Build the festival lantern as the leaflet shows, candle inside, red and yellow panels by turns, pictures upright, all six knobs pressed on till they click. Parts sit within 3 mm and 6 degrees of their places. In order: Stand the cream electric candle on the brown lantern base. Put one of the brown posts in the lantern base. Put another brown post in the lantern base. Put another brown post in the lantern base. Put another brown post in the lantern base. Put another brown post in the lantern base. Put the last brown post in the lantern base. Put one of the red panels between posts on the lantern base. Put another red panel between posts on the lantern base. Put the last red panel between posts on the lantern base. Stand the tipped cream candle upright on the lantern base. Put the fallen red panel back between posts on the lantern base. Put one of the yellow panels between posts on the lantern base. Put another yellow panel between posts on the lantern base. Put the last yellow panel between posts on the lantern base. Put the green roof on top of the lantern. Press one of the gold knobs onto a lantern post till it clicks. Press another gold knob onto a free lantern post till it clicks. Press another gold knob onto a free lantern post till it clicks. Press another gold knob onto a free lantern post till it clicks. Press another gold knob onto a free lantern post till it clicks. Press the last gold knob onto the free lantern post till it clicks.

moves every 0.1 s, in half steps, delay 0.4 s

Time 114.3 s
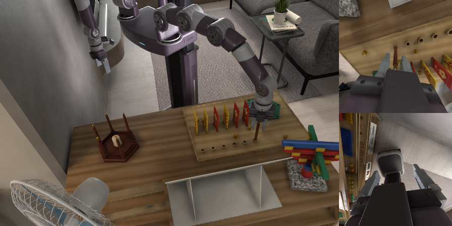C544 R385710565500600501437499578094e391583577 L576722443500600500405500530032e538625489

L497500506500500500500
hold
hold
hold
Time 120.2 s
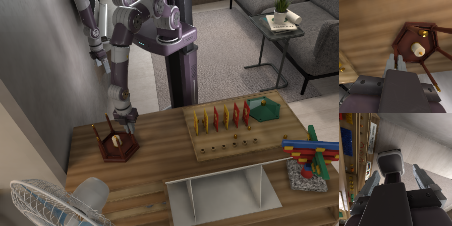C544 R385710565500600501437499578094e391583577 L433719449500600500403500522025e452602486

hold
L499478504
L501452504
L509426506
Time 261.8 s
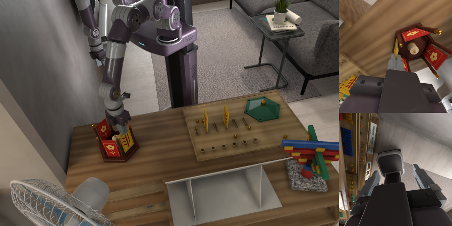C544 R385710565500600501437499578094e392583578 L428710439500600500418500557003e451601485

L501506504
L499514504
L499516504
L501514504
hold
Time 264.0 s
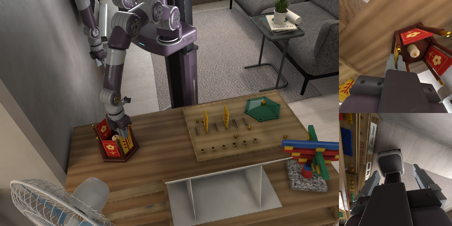C544 R385709565500600501437499578094e392583578 L427716440500600500418500558010e450605484

hold
hold
L501474504
L505450505498498500500
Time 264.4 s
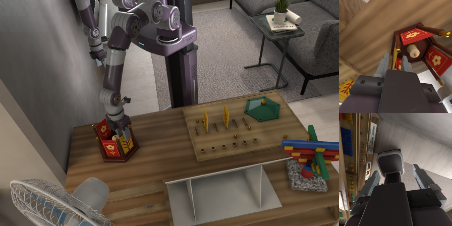C544 R385709565500600501437499578094e392583578 L427716439500600501418500558036e450606484

L522430512500494500500
L545426520500488500500
L575452526500482500500
L596484532500478500500
L606502534502476500500
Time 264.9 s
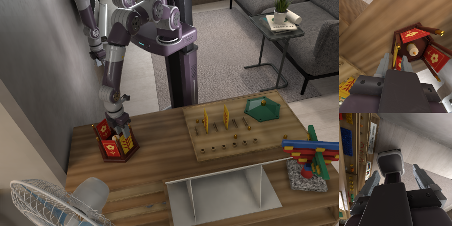C544 R385710565500600501437499578094e392583578 L427711439500600500418500557036e451601485

L608506536502474498500
L607508538500474498500
L605508538500474498500
L605508538500474498500
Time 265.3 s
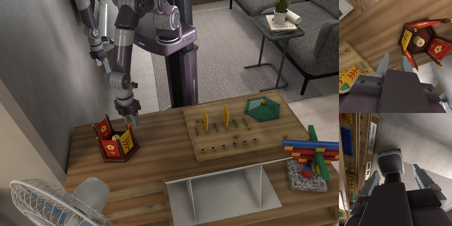C544 R385709565500600501437499578094e392583578 L445701445499600499411500545036e464587489

L607510538500474498500
L608510536500474498500
Re504506488 L608510536500474498500e566512482
L605512538500474498500
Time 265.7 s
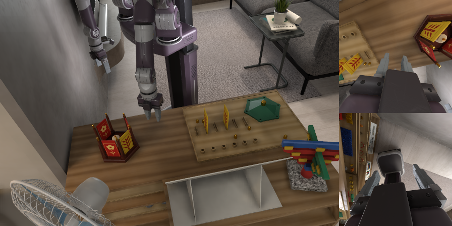C544 R385709565500600501437499578094e392583578 L465702450499600500404499529036e473584490

L607516538500474500500
L606520536500474500500
L604524535500474498500
L590536531500478498500
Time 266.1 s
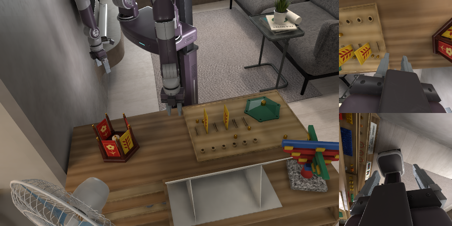C544 R385709565500600501437499578094e392583578 L491704458500600499400500508036e491582491

L575548526500482498500
L544550517
L515544509
L501526506
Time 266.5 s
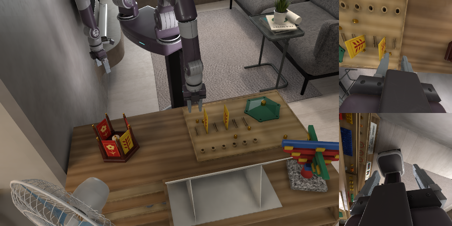C544 R385709565500600501437499578094e392583578 L513709465499600499401499489036e507587492

hold
L501500504
hold
hold
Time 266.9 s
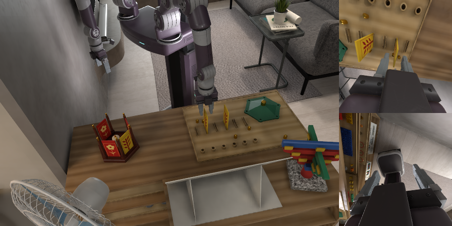C544 R385709565500600501437499578094e392583578 L521718467500600500401500483036e512593490

hold
L500500502
L500500502
hold
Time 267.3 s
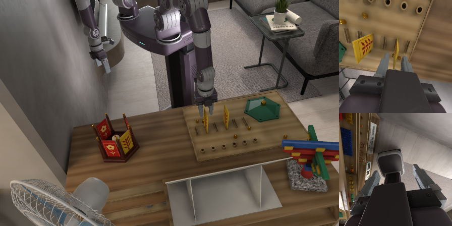C544 R385709565500600501437499578094e392583578 L521719467500600500401500483036e513594490

hold
L502500502500500500464
hold
L499500504
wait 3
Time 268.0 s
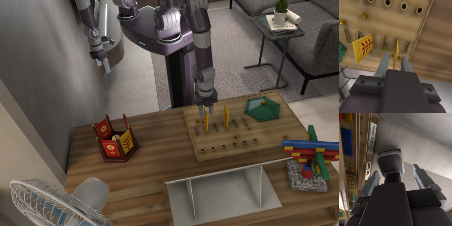C544 R385709565500600501437499578094e392583578 L521719467500600500401500483028e513594490

Re511508498 L501480504
L497456506500498500500
L478436513500490500500
L456428521500484500500
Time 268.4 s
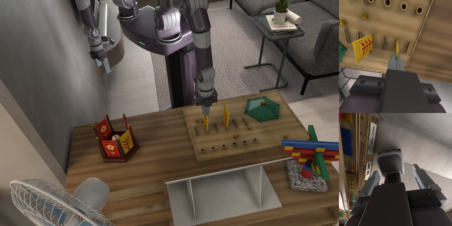C544 R385709565500600501437499578094e392583578 L521719467501600500401501483003e512594489

L430444529500476502500
L413464534500470502500
L405482535500466502500
L401490532500464502500
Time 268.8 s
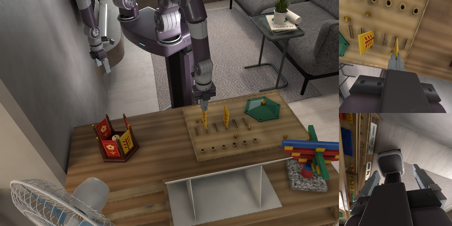C544 R385709565500600501437499578094e393583579 L516707469501600499403501477003e506583496

L398496528502464502500
L396498526502464502500
L397500522500464502500
L400500518500464502500
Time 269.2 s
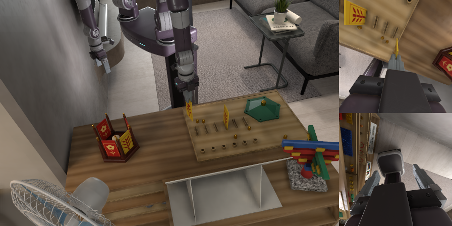C544 R385710565500600501437499578094e393583579 L499701475501600499410501456003e496577500

L398500514500464502500
L397502509500464502500
L396502505498464502500
L394502501498464502500
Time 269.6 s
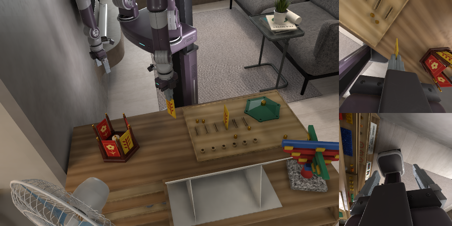C544 R385709565500600501437499578094e393583579 L477701479502600500425501434003e481576501

L395502497499464504500
L396502493499462504500
L396504489500462502500
L397506487500464502500
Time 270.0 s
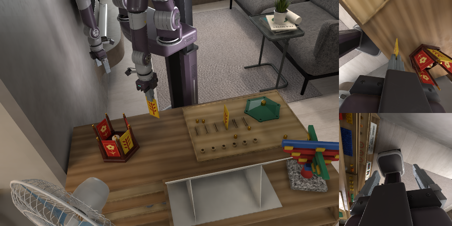C544 R385709565500600501437499578094e393583579 L455701480502600499445500416003e466577504

L399506483500466502500
L408508481498468502500
L430514484498476502500
L455518491500486502500
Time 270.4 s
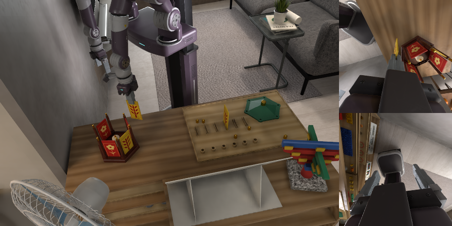C544 R385709565500600501437499578094e393583579 L432702478501600500470500405003e453580505

L478518498500492502500
L494516501
L499514504
L501508504
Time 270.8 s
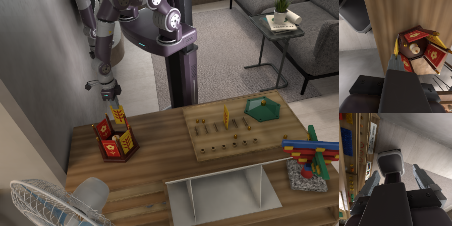C544 R385710565500600501437499578094e393583579 L414704474501600500491500400003e441588504

L501504504
hold
hold
hold
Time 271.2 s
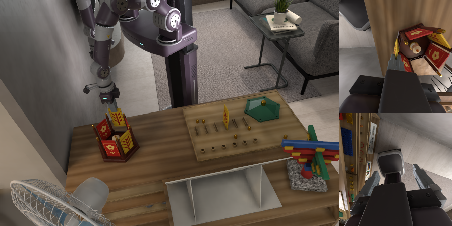C544 R385709565500600501437499578094e393583579 L413707473501600500493500400003e440590503

L501504492
L501510480500502502500
L501512480
L502512488
L501508496
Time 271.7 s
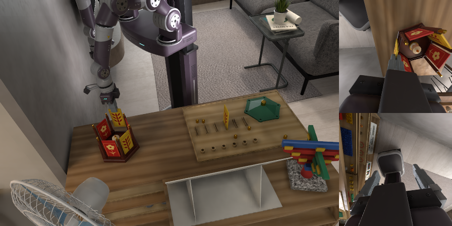C544 R385709565500600501437499578094e393583579 L413708473501600500492500400003e440591503

L500504500
hold
hold
L501506504
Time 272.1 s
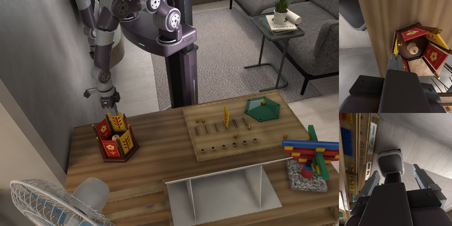C544 R385710565500600501437499578094e393583579 L414710469500600500492500400003e440594500

L502512502
L502516502
L501514504
L499508504
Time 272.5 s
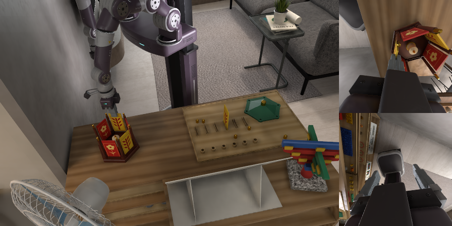C544 R385709565500600501437499578094e393583579 L413711469500600500492500400003e440594500

hold
hold
hold
L501506504
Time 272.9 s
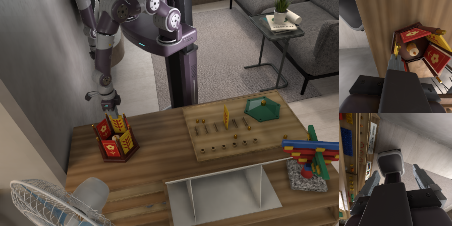C544 R385710565500600501437499578094e393583579 L414714468500600500492500400003e440596499

L501512504
L501512504
L501506504500500500514
L501502504498500500507
hold
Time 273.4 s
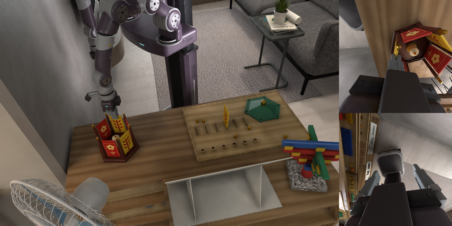C544 R385709565500600501437499578094e393583579 L413714468500600500492500400003e439597499

hold
hold
hold
hold
